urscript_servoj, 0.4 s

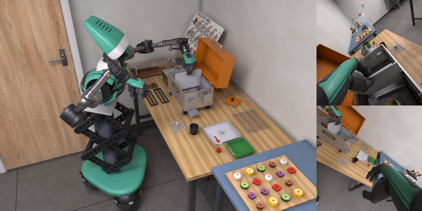R joints 99 106 -38 121 118 -95 7, 309 -366 399, 0 0 -100, 94 33 0, 34, tips 15 22 125, 24 71 125, 7 71 125, -10 40 66, -21 39 59. L joints 80 59 -52 97 100 -72 -27, 551 201 225, 6 -8 -100, -49 87 -10, 0, tips 15 -39 124, 24 -52 126, 6 -53 125, -10 -43 56, -22 -42 50. Torso joints 205. Base. Camera 596 -1640 1265, -12 81 -58, 99 12 -4
servoj([1.7250, 1.8449, -0.6549, 2.1197, 2.0558, -1.6571, 0.1249]) # right
rq_move(165) # right
set_thumb([0.015, 0.022, 0.125]) # right
set_index([0.024, 0.071, 0.125]) # right
set_middle([0.007, 0.071, 0.125]) # right
set_ring([-0.010, 0.040, 0.066]) # right
set_little([-0.021, 0.039, 0.059]) # right
servoj([1.3885, 1.0223, -0.9145, 1.6897, 1.7436, -1.2631, -0.4688]) # left
rq_move(255) # left
set_thumb([0.015, -0.039, 0.124]) # left
set_index([0.024, -0.052, 0.126]) # left
set_middle([0.006, -0.053, 0.125]) # left
set_ring([-0.010, -0.043, 0.056]) # left
set_little([-0.022, -0.042, 0.050]) # left
set_torso([0.205])
set_base([0.000, 0.000, 0.0000])

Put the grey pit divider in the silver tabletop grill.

servoj([1.7261, 1.8447, -0.6528, 2.1191, 2.0568, -1.6591, 0.1252]) # right
servoj([1.3064, 1.0586, -0.9483, 1.7223, 1.7307, -1.1574, -0.5131]) # left
set_thumb([0.019, -0.059, 0.116]) # left
set_index([0.021, -0.040, 0.121]) # left
set_middle([0.006, -0.044, 0.120]) # left
set_ring([-0.010, -0.043, 0.055]) # left
set_little([-0.021, -0.042, 0.051]) # left
